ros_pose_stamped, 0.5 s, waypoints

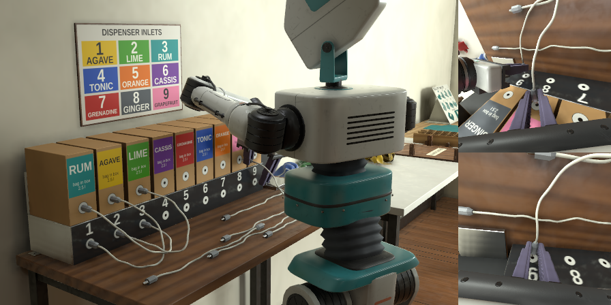R 631 -201 903, 38 20 -91, -33 94 7, 16. L 597 -103 1008, 56 -29 -78, -29 81 -51, 16. Base. Camera -1018 1056 1451, 81 -54 -21, -56 -83 -1
right_pose: {position: {x: 0.6313, y: -0.2006, z: 0.9033}, orientation: {x: -0.157, y: 0.963, z: 0.070, w: 0.206}}
right_gripper: {position: 0.0156}
left_pose: {position: {x: 0.5970, y: -0.1032, z: 1.0082}, orientation: {x: -0.218, y: 0.917, z: -0.220, w: 0.251}}
left_gripper: {position: 0.0156}
base: {forward: 0.0000, left: 0.0000, turn_left: 0.000}

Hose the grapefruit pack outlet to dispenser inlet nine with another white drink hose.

right_pose: {position: {x: 0.6427, y: -0.1973, z: 0.9042}, orientation: {x: -0.164, y: 0.962, z: 0.071, w: 0.206}}
right_gripper: {position: 0.0000}
left_pose: {position: {x: 0.5969, y: -0.1032, z: 1.0084}, orientation: {x: -0.218, y: 0.917, z: -0.220, w: 0.251}}
left_gripper: {position: 0.0000}
